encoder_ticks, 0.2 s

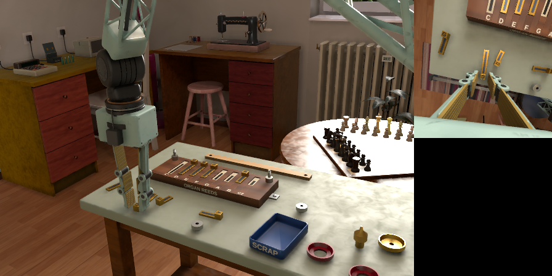R joints 21 55 94 0 31 63, 812 -300 794, -1 1 -100, -100 -10 0, 32. Torso joints 150. Base. Camera 147 381 1326, 51 -78 -37, -85 -53 -4
2288,2676,3116,2052,2405,2765,32,150,0,0,2048

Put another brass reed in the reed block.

2287,2678,3120,2046,2395,2766,8,150,0,0,2048
